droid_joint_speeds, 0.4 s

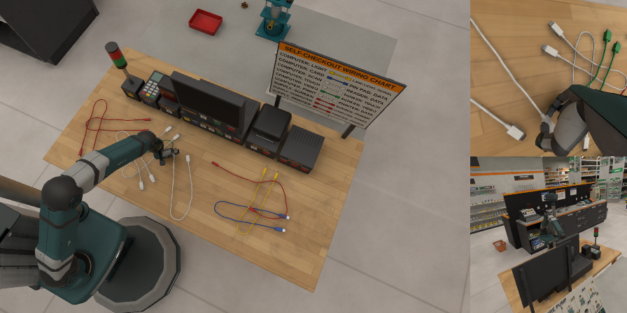R joints -86 35 97 35 -129, 135 568 870, 51 50 -70, -65 -32 -69, 8, tips 18 29 108, 19 58 109, 6 45 63. Torso joints 570. Base. Camera 579 268 2088, -15 31 -94, 90 43 0

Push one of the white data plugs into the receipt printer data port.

[0.00, 0.00, -0.01, 0.00, 0.00, 0.78, -0.002, -0.013, -0.005, -0.005, 0.035, -0.002, 0.000, -0.006, 0.022, 0.000, 0.000, 0.000, 0.000]
